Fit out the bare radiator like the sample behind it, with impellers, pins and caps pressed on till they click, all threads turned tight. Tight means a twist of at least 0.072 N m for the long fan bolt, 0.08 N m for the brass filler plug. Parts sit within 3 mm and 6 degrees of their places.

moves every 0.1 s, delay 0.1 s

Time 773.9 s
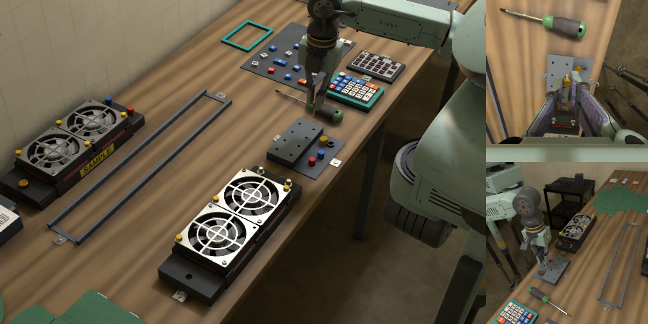C543 R535725539500600501595500468010e621682516

R481497455499453500500e490498505
R481501455499452500500e488498506
R481500455499453500500
R480500454499452500500
R481501455499452500500e476502512
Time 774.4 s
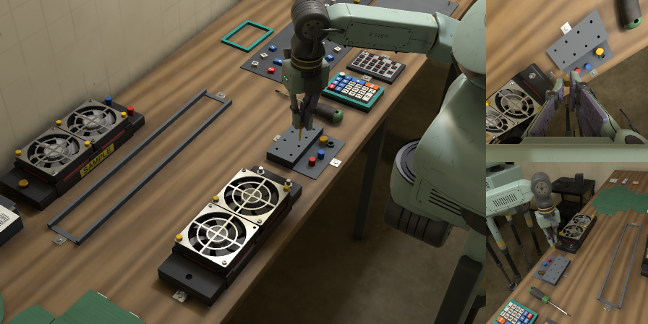C543 R526724518500600501590500544009e615682519

R481501455500452500500e475494509
R481500455500453500500e470497511
R480500455499452500500
R480501456499453500500
R481501455499453500500
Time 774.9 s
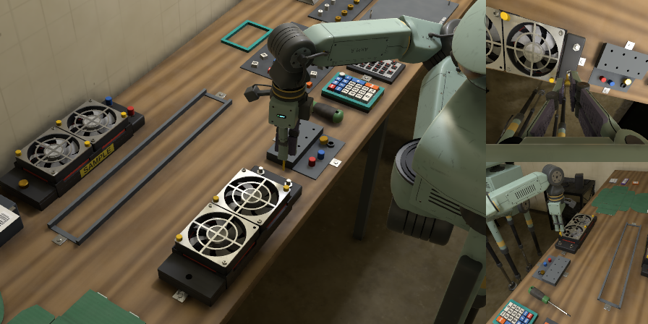C543 R515724492500600501515499599009e595684527

R481500454500453500500e456492505
R481500455500453500500e455488501
R481500455499453500500
R483500460499458500500
R485500466499464500500
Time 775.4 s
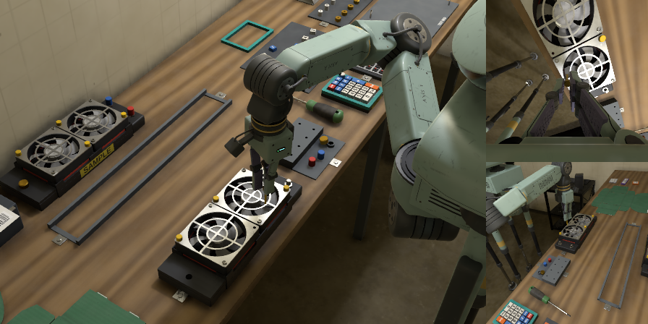C543 R505725469500600501436500577009e569682529

R489500474499473500500
R492501483499481500500
R496502491500490500500
R498502497
R500502500500500501500
